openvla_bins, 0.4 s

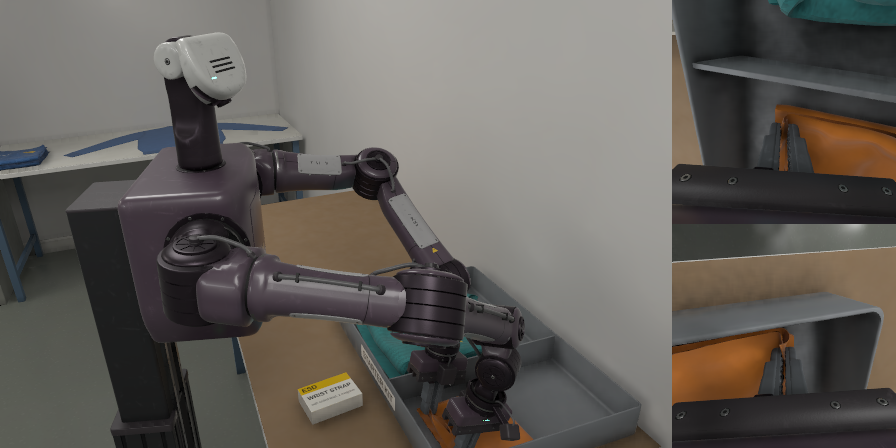R 235 428 1017, -21 89 41, -93 -5 -37, 3. L 194 381 1127, -15 96 23, 93 5 37, 8. Base. Camera 1645, -5 -91 -40

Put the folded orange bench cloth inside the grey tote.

126 128 130 128 128 128 37 127 128 129 128 128 128 52 128 128 128
